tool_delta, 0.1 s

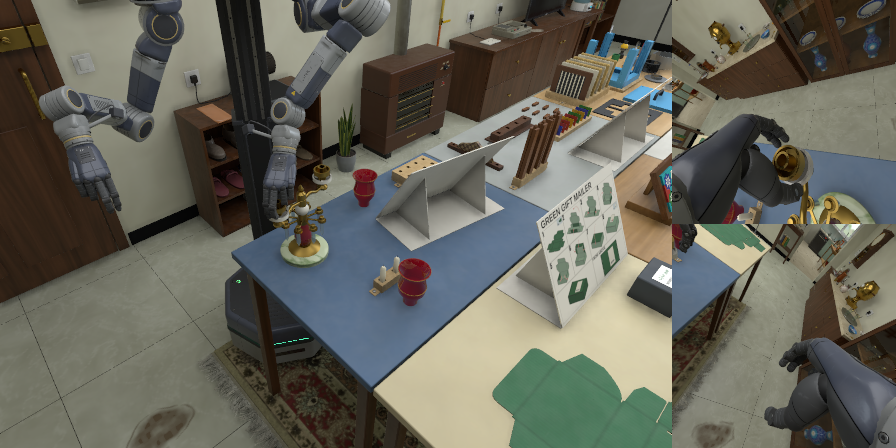R -548 610 857, 1 100 -1, 56 -1 -83, 60, tips 15 9 124, 24 84 125, 6 84 125, -10 40 66, -21 39 59. L -157 673 918, 0 100 -1, 18 1 98, 61, tips 14 -9 124, 24 -85 126, 7 -85 126, -10 -40 66, -22 -39 59. Base. Camera 917, 0 63 78, 100 0 0

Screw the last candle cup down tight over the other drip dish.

R500500500500500500501t499500500i500500500m500501500r500500500l501500499 L500501501499500449501t500501500i500500500m500500500r500500499l500500500
